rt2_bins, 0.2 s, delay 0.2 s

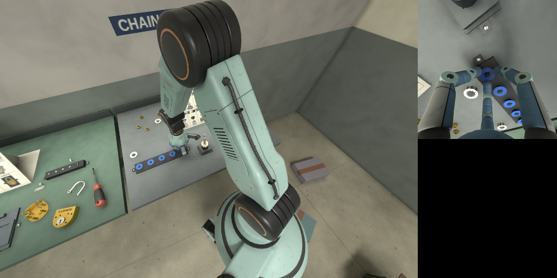R 402 -23 26, 0 0 -100, -14 99 0, 26, tips 0 -21 147, 18 11 147, -19 11 146. Base. Camera 23 159 672, 41 -41 -82, -71 -71 0

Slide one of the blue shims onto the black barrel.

0 128 128 128 128 128 128 226 128 128 127 127 127 127 129 127 127 128 128 128
